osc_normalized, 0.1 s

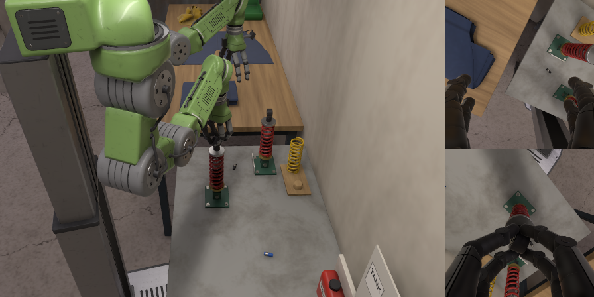R 319 134 274, 0 0 -100, -57 82 0, 0, tips 19 -8 146, 18 8 145, -18 7 145, -18 -8 145. L 465 440 359, 0 0 -100, 23 -97 0, 126, tips 18 74 147, 18 -74 147, -18 -74 147, -18 74 147. Base. Camera 71 -832 1038, 21 75 -63, 96 -26 1

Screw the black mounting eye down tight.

[0.000, 0.000, 0.000, -0.001, -0.001, -0.326, 1.00, -0.002, -0.007, 0.001, 0.000, 0.009, 0.004, 0.000, 0.011, 0.004, 0.000, -0.007, 0.004, 0.000, 0.000, 0.000, 0.000, 0.000, 0.000, -1.00, 0.000, 0.000, 0.000, 0.000, 0.000, 0.000, 0.000, 0.000, 0.000, 0.000, 0.000, 0.000, 0.000, 0.000, 0.000]
